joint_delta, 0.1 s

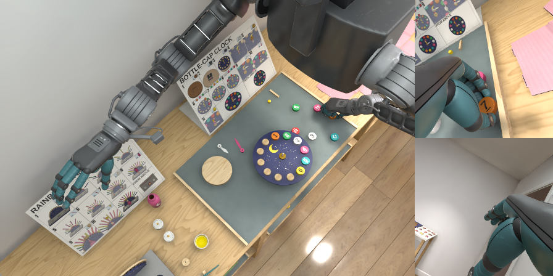R joints 57 12 -30 92 5 -57 32, 747 -83 649, 72 16 -67, 67 6 74, 96, tips 15 -12 123, 21 106 124, 4 106 125, -13 107 122. L joints -28 48 -84 107 -58 -29 47, -124 83 25, 0 0 -100, -24 97 0, 26, tips 15 -26 124, 24 -67 125, 6 -67 125, -10 -40 65. Torso joints 561. Base. Camera 677 313 1439, -24 -34 -91, -71 70 -8

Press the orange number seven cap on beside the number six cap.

Rt500500500i500500500r500500500 L500502500502501499499483t503471489i498515495m499515494r500500498
